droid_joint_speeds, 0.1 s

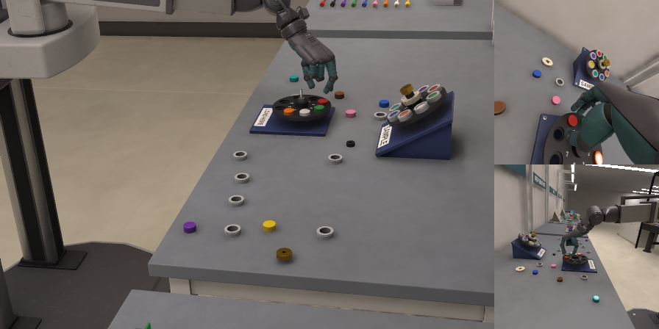R joints -6 82 124 -25 -53 44, 750 20 85, 0 0 -100, 88 -48 0, 33, tips 15 23 122, 24 71 123, 7 71 123, -8 31 74, -18 31 66. Torso joints 708. Base. Camera 1008 -1847 831, -21 87 -45, 98 20 -7

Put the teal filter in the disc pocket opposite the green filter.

[-0.45, 0.01, -0.072, -0.18, -0.16, 0.39, 0.65, 0.000, 0.000, 0.000, 0.000, 0.000, 0.000, 0.000, 0.000, 0.000, 0.000, 0.000, 0.000, 0.000, 0.000, 0.000, 0.000, 0.000, 0.000, 0.00]
